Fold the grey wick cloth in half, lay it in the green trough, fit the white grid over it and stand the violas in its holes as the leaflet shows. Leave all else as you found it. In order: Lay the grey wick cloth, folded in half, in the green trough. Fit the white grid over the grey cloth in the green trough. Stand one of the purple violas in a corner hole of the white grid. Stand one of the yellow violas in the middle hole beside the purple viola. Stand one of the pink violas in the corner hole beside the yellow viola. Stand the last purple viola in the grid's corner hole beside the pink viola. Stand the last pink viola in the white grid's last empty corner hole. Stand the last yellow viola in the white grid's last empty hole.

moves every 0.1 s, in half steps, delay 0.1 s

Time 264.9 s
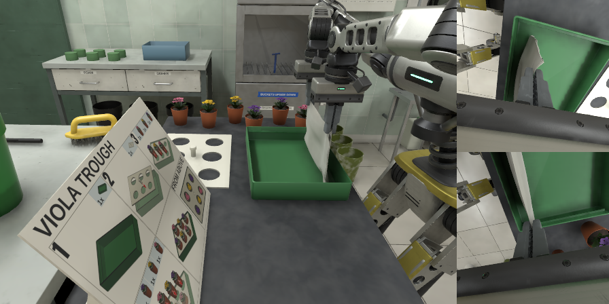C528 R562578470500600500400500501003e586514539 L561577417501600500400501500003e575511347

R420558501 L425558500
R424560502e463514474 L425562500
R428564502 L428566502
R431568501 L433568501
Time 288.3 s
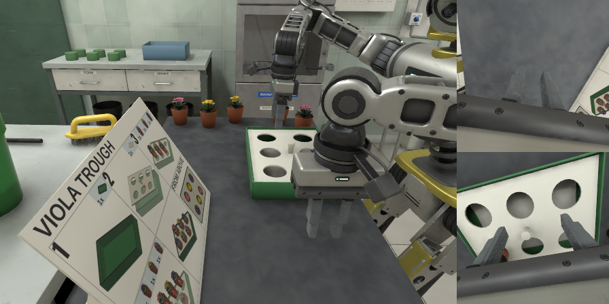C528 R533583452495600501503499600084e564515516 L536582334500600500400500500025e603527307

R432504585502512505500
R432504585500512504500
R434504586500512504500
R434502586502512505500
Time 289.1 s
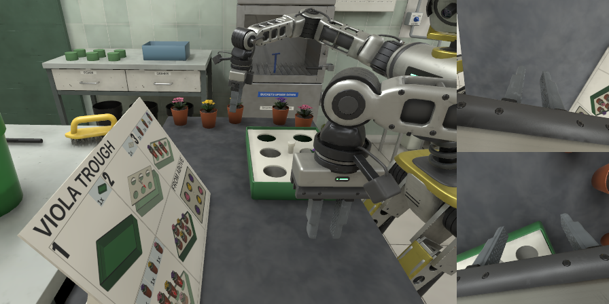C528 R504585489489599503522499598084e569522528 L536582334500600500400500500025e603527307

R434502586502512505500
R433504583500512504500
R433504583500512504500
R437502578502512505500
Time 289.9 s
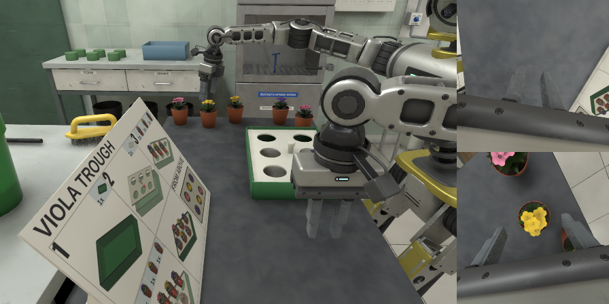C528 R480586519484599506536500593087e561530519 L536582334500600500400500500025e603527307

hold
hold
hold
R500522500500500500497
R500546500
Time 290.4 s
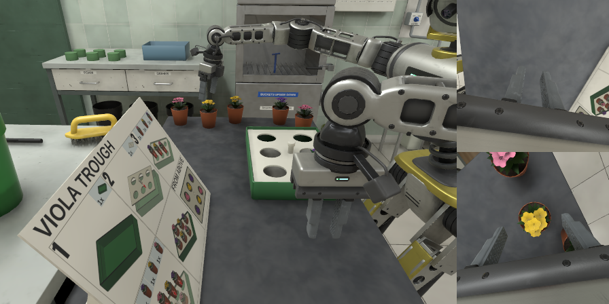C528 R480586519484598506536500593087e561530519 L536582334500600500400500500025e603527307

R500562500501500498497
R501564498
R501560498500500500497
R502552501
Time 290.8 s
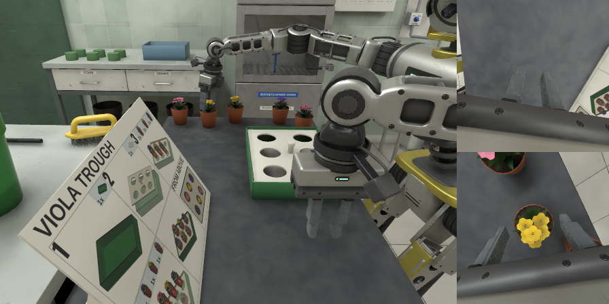C528 R480597519485599507536500593081e560535519 L536582334500600500400500500025e603527307

R502530501499500502497
R500510500
R498500499500500500500
R500500500500500500497
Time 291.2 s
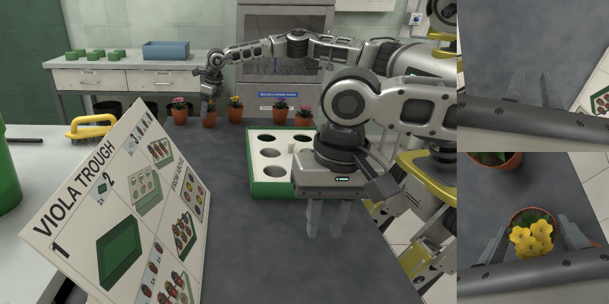C528 R480604519484598506537500593075e560538520 L536582334500600500400500500025e603527307

R500500500
R500498500500500500497
hold
R500500500500500500497
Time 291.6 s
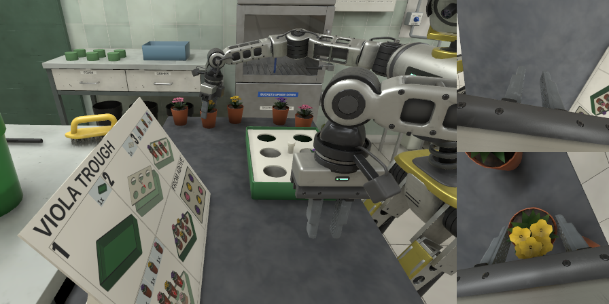C528 R480604519484598506536500593069e560538520 L536582334500600500400500500025e603527307

hold
R500500500500500500497
hold
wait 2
R500468500
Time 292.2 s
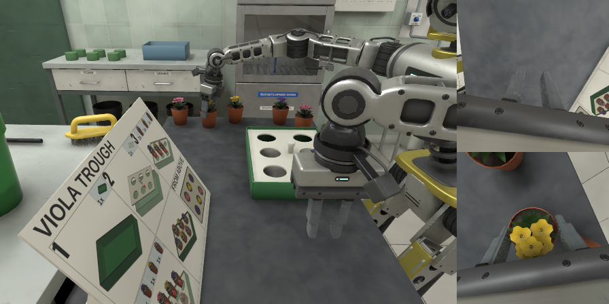C528 R480604519484598506536500593067e560538520 L536582334500600500400500500025e603527307

R501434498
R510408491
R526408482
R551430469e540446540
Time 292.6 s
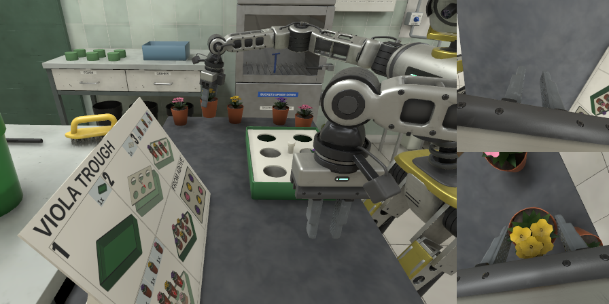C528 R482590518484598506536500593067e562532521 L536582334500600500400500500025e603527307

R574460454
R587484444
R590496441
R590502441
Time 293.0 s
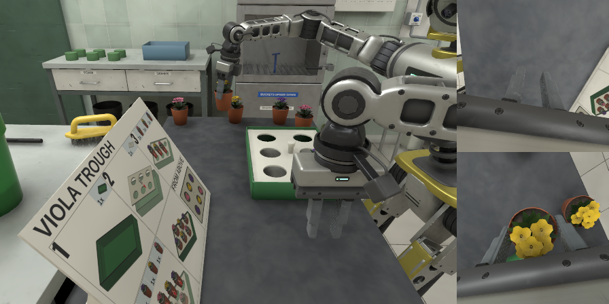C528 R498582508483598507536500593067e572524531 L536582334500600500400500500025e603527307

R589502439
R588500436
R585500433
R581500431
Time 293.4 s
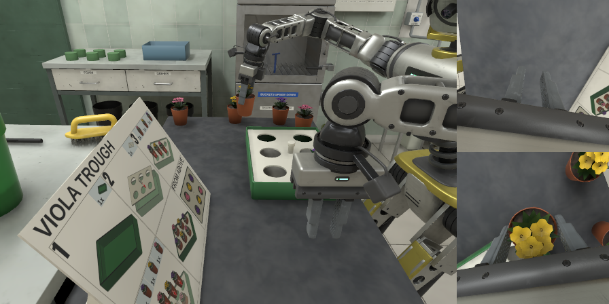C528 R516582495483598507536500593067e580523538 L536582334500600500400500500025e603527307

R581502427e500484494
R576500423e491478484
R575500420e484476476
R571500418
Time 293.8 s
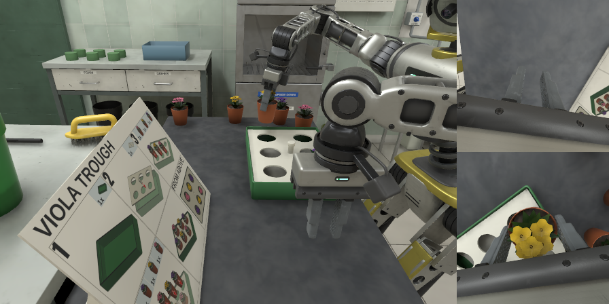C528 R533582479483598507537500593067e580520537 L536582334500600500400500500025e603527307

R567500417
R566500414
R564500414
R563502413e461462424
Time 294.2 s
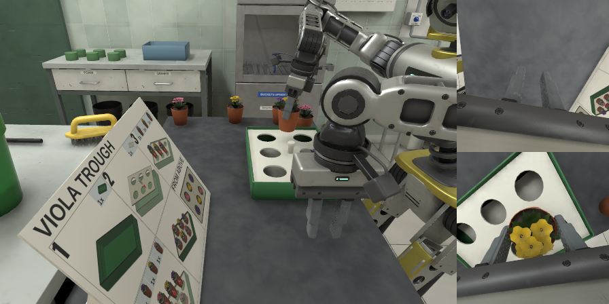C528 R548582461484598507536500593067e574514528 L536582334500600500400500500025e603527307

R561506417e462466416
R551520432e466480424
R536534452e472498441
R517526474e483504467
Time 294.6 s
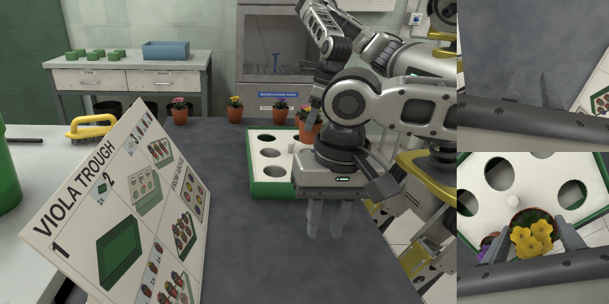C528 R560585445484598507536500593067e566508512 L536582334500600500400500500025e603527307

Re495502491
hold
hold
hold
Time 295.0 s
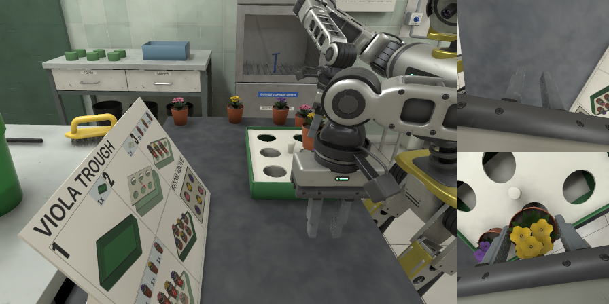C528 R561588443484598506536500593067e564508507 L536582334500600500400500500025e603527307

hold
R500524500
R500550500
R500560500
R500552500
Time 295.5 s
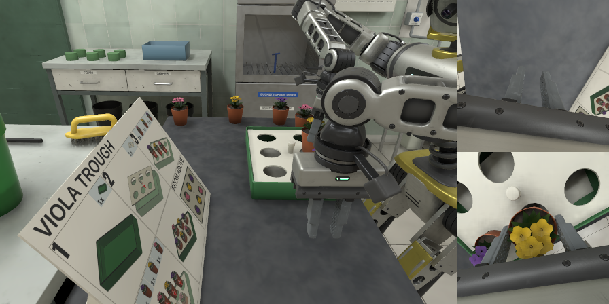C528 R561593443484599506536500593067e562510506 L536582334500600500400500500025e603527307

R502540501
R502528501500500500517
R500514500
hold
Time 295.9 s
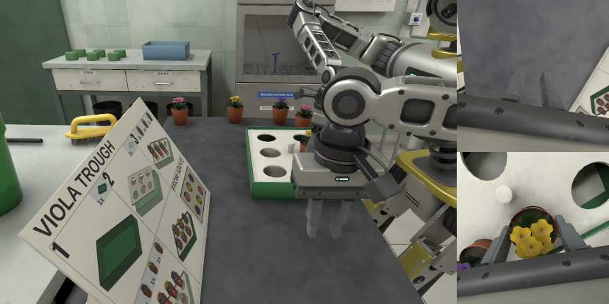C528 R561602443484599506536500593068e558515503 L536582334500600500400500500025e603527307

hold
hold
hold
R500466500
R500430500e525460519
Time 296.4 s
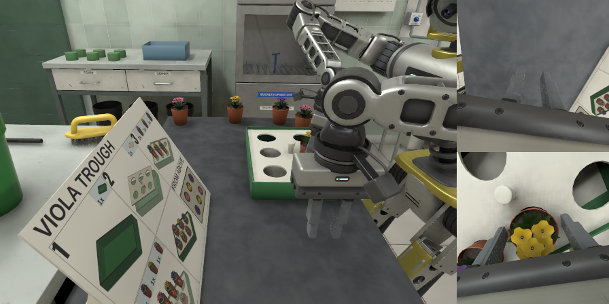C528 R561602444484599506536500593084e558516503 L536582334500600500400500500025e603527307

R499406502e535450527
R495402507e537458532
R484416517501494503500e535474542
R475438531500484504500e536490551
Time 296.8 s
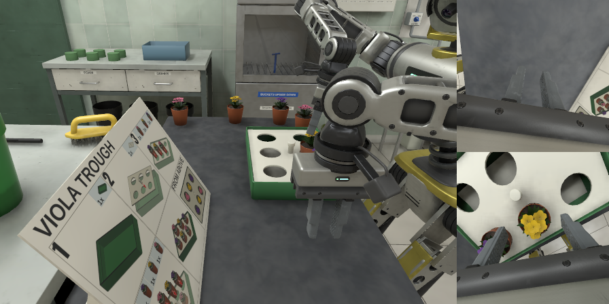C528 R560582444484598506536500593084e565507509 L536582334500600500400500500025e603527307

R464462546501476509500
R456480556500470511500
R451494563502466512500
R448500565501464513500
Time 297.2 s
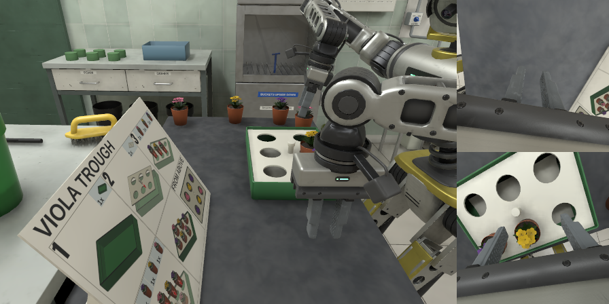C528 R552575455476597502518502598084e573508522 L536582334500600500400500500025e603527307

R453500565501464513500
R457498565501466513500
R467500562501466513500
R477500562501464513500
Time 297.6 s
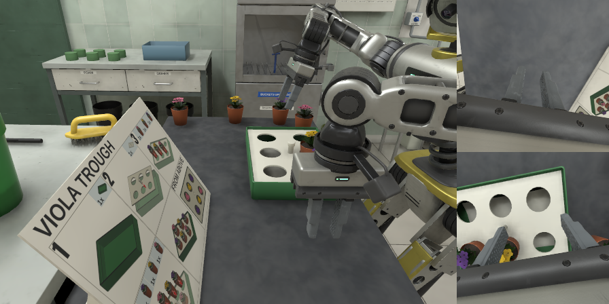C528 R542575469467594495491502600084e582518538 L536582334500600500400500500025e603527307

R492498559501464513500
R501498556499466513500
R513498553496466511500
R526498553494464510500
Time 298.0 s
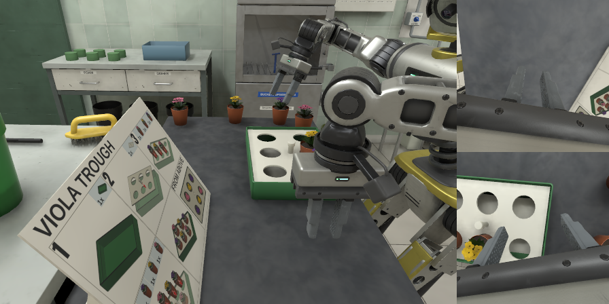C528 R541574481461591485466501594084e597531550 L536582334500600500400500500025e603527307

R540498550494464510500
R549500550494464510500
R557500546494464510500e601596499
R563500547492466510500e595598484
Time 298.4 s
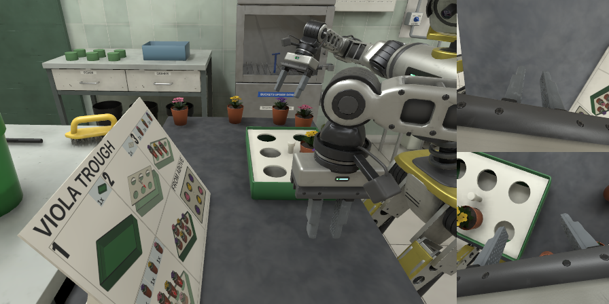C528 R550574492460587470442502582084e618548556 L536582334500600500400500500025e603527307

R567500544492466510500e586590472
R565504541494464509503e573576467
R555514535494464509500
R545526528493466508500
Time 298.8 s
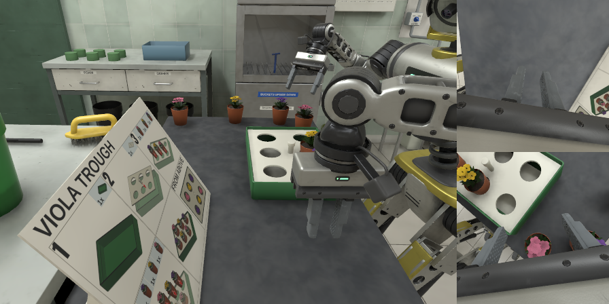C528 R564574501463581455423501564087e638568551 L536582334500600500400500500025e603527307

R531542519491468507500
R520550510491470505500e529530475
R509534504495482502500e512518485
R504512501500494500500
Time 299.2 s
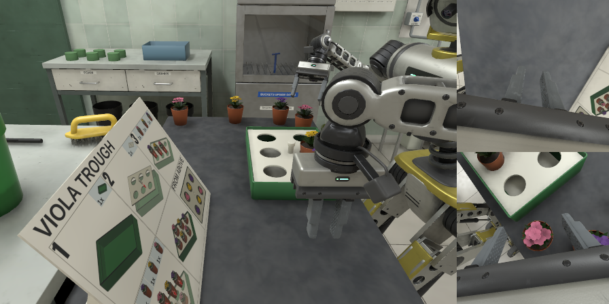C528 R570583505471576442411500545087e647577544 L536582334500600500400500500025e603527307

hold
hold
R498522499500500500497
R498546499
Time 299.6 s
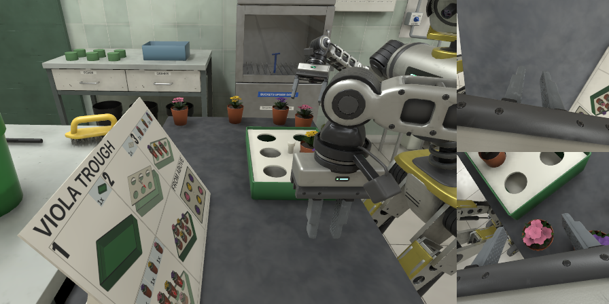C528 R570584505471577443410500545086e648578543 L536582334500600500400500500025e603527307

R500560500500500500497e530496488
R500562500e536478497
R502560501500500500497e534470501
R502552501e523474503
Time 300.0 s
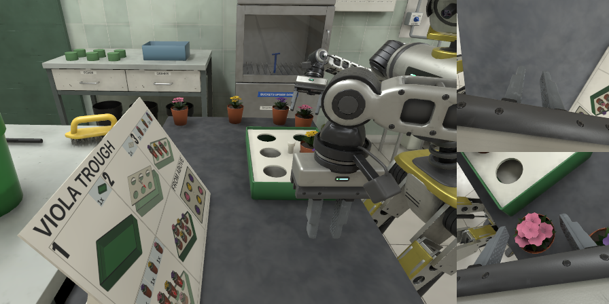C528 R570597505472577442410500544078e654576541 L536582334500600500400500500025e603527307

R500532500500500500497e512484503
hold
R500500500
R500500500500500500497
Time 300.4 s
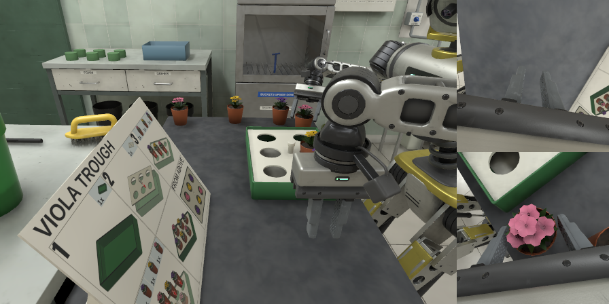C528 R570603505472576442410500544075e656573542 L536582334500600500400500500025e603527307

hold
R500500500500502500497
hold
R500498500500500500497
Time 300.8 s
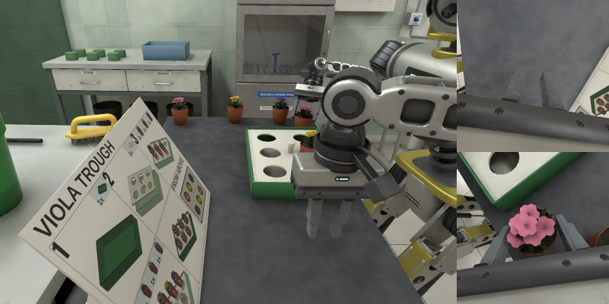C528 R570603505471576442411500545069e657573542 L536582334500600500400500500025e603527307

hold
R500500500500500500497
R500500500
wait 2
R500466500
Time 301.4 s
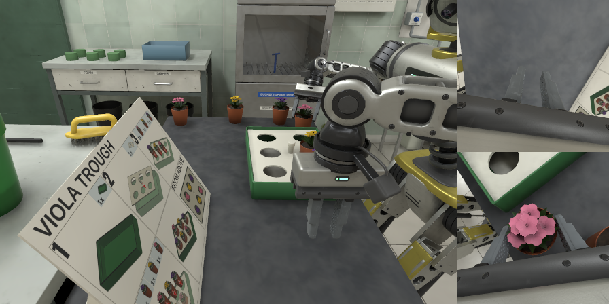C528 R570603505472577442411500545067e657573542 L536582334500600500400500500025e603527307

R498432499e484492513
R496416490e471490519
R494416476500496500500e461484523
R491438458500484500500e449476531
